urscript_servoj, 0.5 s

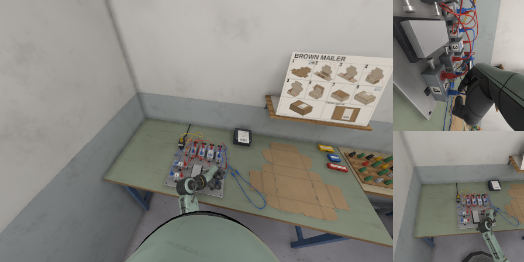R joints -17 -13 121 -54 -80 3, 465 -91 74, -4 -75 -67, 99 -11 6, 3, tips 20 41 128, 24 72 130, 8 53 82, -13 50 75. Torso joints 713. Base. Head 7 46. Camera 109 9 834, 69 8 -72, 11 -99 0
servoj([-0.2895, -0.2205, 2.1128, -0.9413, -1.3954, 0.0532])
rq_move(248)
set_thumb([0.020, 0.041, 0.128])
set_index([0.024, 0.072, 0.130])
set_middle([0.008, 0.053, 0.082])
set_ring([-0.013, 0.050, 0.075])
set_torso([0.713])
set_base([0.000, 0.000, 0.0000])
set_head([0.1152, 0.8014])

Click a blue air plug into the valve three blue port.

servoj([-0.3653, -0.1725, 2.1689, -0.9677, -1.5159, 0.0054])
rq_move(223)
set_thumb([0.023, 0.033, 0.129])
set_index([0.024, 0.079, 0.130])
set_middle([0.007, 0.053, 0.089])
set_ring([-0.013, 0.048, 0.080])
set_base([0.000, 0.000, -0.0002])
